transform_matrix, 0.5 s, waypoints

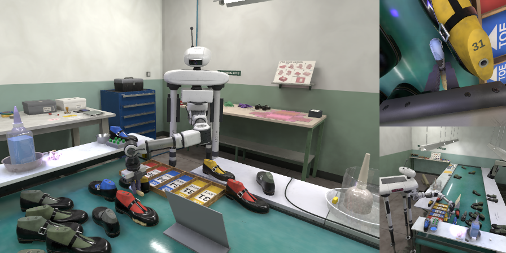R 687 -343 730, -5 7 -100, -64 76 9, 14. Base. Camera 1774 -180 1326, -97 8 -24, 8 100 2
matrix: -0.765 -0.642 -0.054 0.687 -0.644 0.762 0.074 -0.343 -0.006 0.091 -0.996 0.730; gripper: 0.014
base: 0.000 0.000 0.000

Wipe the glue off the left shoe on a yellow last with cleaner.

matrix: -0.757 -0.651 -0.054 0.675 -0.653 0.754 0.071 -0.338 -0.006 0.089 -0.996 0.730; gripper: 0.000
